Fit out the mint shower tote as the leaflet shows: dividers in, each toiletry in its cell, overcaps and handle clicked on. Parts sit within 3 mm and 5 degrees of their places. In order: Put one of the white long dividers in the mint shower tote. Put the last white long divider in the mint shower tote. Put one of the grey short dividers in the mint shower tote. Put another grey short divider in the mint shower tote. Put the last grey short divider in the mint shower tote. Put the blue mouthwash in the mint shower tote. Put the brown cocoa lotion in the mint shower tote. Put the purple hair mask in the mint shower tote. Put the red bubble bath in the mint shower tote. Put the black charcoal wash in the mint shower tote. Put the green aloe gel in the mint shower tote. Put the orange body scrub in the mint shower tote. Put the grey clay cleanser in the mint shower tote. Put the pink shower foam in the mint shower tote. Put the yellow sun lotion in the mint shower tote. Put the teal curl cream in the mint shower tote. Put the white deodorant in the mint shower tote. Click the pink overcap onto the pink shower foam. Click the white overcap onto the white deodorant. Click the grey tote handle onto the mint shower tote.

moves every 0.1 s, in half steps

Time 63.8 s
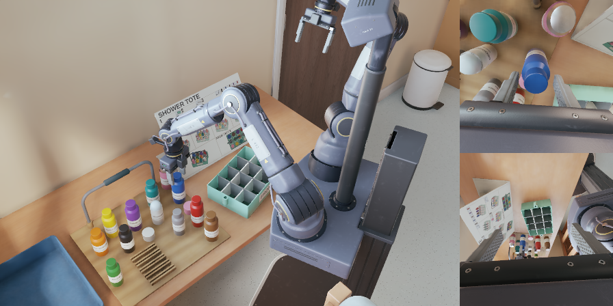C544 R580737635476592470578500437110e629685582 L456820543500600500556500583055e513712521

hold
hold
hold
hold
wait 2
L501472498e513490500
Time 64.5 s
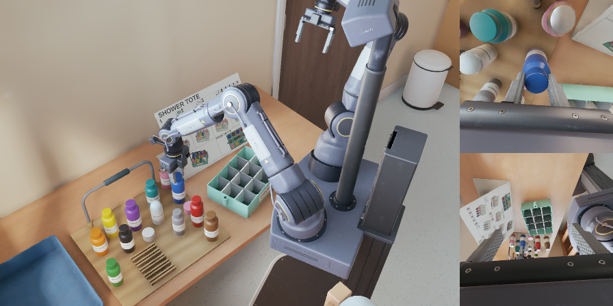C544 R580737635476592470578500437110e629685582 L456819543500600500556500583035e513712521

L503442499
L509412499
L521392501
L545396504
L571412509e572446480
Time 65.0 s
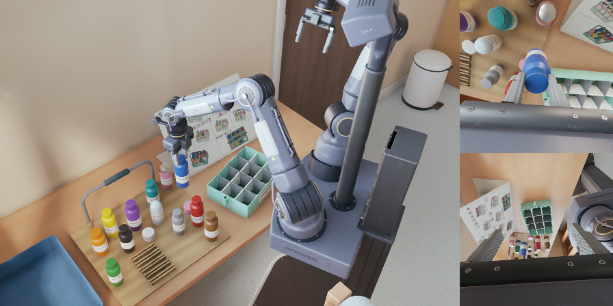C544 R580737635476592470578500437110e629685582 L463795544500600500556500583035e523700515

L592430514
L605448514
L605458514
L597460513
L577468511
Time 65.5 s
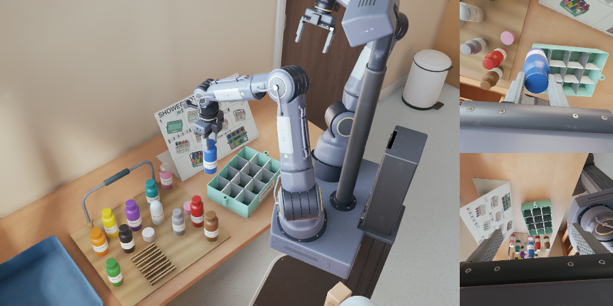C544 R580737635476592470578500437110e629685582 L489782548500600500556500583035e545688509

L551480504
L527488501
hold
hold
hold
L501526498e501510517
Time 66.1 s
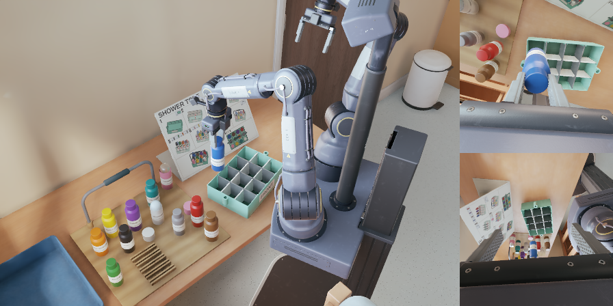C544 R580737635476592470578500437110e629685582 L494781549500600500556500583035e549686506

L501556498
L499580497
L499592497
L501600496
L501598496
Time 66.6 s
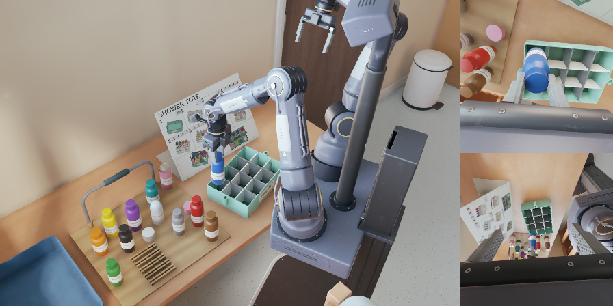C544 R580737635476592470578500437110e629685582 L494802549500600500556500583035e544693516

L501582496e476538540
L501564496
L501546496
L501532496500500500510
L501514498
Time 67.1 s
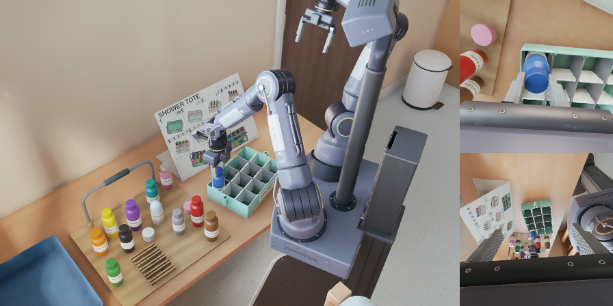C544 R580737635476592470578500437110e629685582 L494820549500600500556500583035e538701524

L503504499
hold
hold
hold
L499472496
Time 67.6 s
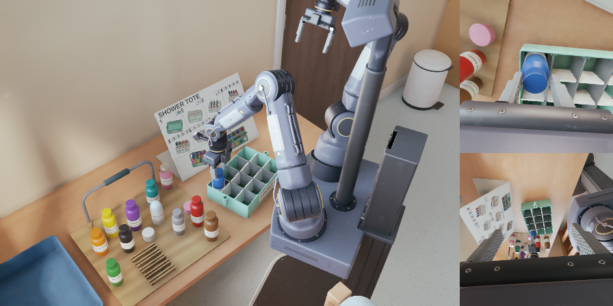C544 R580737635476592470578500437110e629685582 L494820549500600500556500583045e538702524

L499446491
L499432466
L494434435500500500510
L489460406
L487490388e484468446
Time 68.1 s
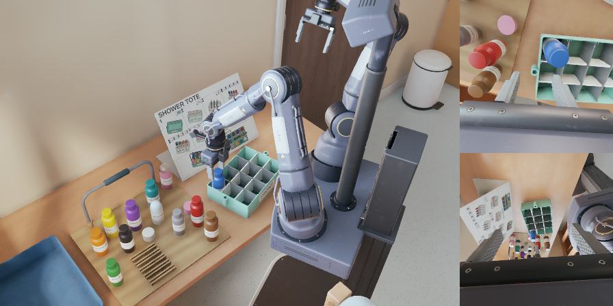C544 R580737635476592470578500437110e629685582 L492806534500600500557500582055e540691511

L487506380e477476448
L489508382e474478445
L488506384
L489504393
L493504420
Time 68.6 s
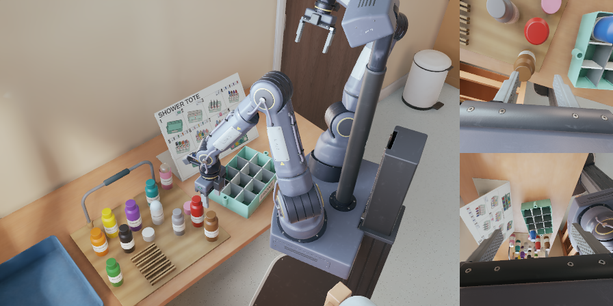C544 R580737635476592470578500437110e629685582 L489808504500600500557500582055e533685495

L496502444
L497500472
L499500489
hold
hold
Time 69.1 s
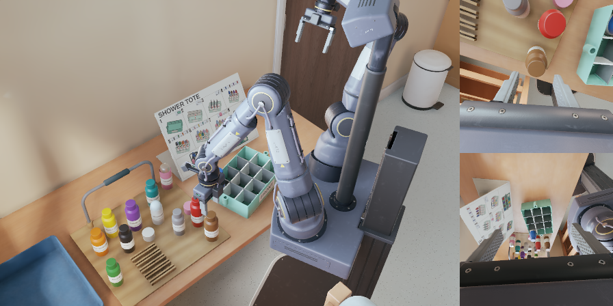C544 R580737635476592470578500437110e629685582 L489808499500600500557500582055e531684491

L501530498
L501558498
L501564496
L501552498502500501468
L501528498
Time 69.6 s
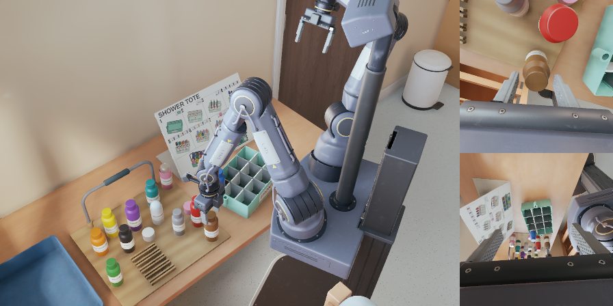C544 R580737635476592470578500437110e629685582 L489822499500600500557500582055e520691496

hold
L503500499
hold
hold
hold
hold
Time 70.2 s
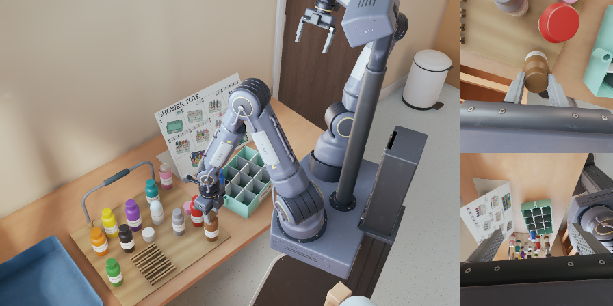C544 R580737635476592470578500437110e629685582 L489822499500600500557500582035e519691496

L501470498
L500438500
L502406507e587456478
L506388515e598458471
L511384535e594464466
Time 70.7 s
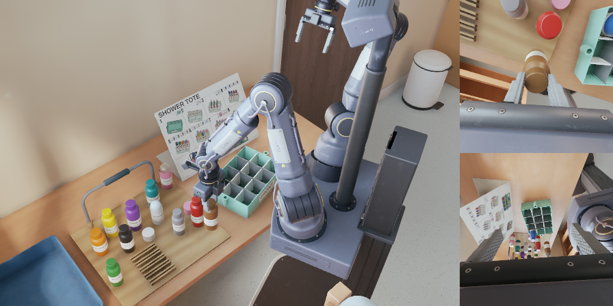C544 R580737635476592470578500437110e629685582 L489804501500600501557499582035e535683491

L515392558
L519414582
L525440603
L527458616
L530466624e532518561
